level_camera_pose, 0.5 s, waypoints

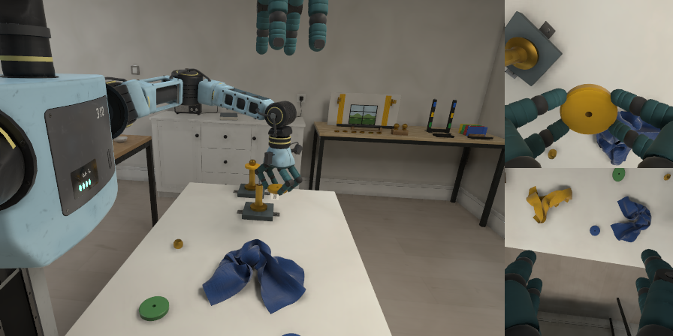R 36 -27 366, 0 100 0, -8 0 100, 112, tips 19 -66 131, 19 66 131, -19 66 131, -19 -66 131. L 82 341 803, 2 100 -1, 65 -2 -76, 39, tips 19 27 113, 19 -28 113, -19 -28 113, -19 28 113. Base. Camera 475, 1 32 95, 100 -3 0
R509493342500600500492500600112t500500500i500500500m500500500r500500500 L520585451502600499565498424039t500500500i500500500m500500500r500500500 B500500500

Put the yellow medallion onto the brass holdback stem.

L509586480500600500594500466024t500492497i500513495m500513495r500487495
